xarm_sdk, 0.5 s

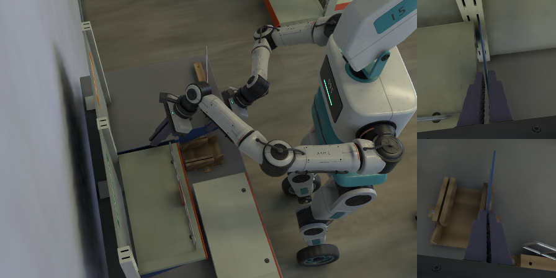R 507 -90 911, 64 10 -76, 15 -99 0, 2. L 704 33 1044, 57 10 -81, 17 -98 0, 7. Base. Camera 637 831 2341, -7 -52 -85, -99 10 2
right.set_servo_cartesian([506.9, -89.5, 910.6, 179.8, -40.5, 9.0])
right.set_gripper_position(15)
left.set_servo_cartesian([704.0, 33.4, 1043.9, 179.7, -35.5, 10.2])
left.set_gripper_position(46)
base.move(0.0, 0.0, 0.0)

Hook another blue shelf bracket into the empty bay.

right.set_servo_cartesian([560.3, -161.2, 961.2, 179.7, -41.0, 9.0])
right.set_gripper_position(0)
left.set_servo_cartesian([655.3, 0.8, 1070.6, 162.7, -34.5, 11.2])
left.set_gripper_position(56)
base.move(-0.2, 0.0, 0.0)
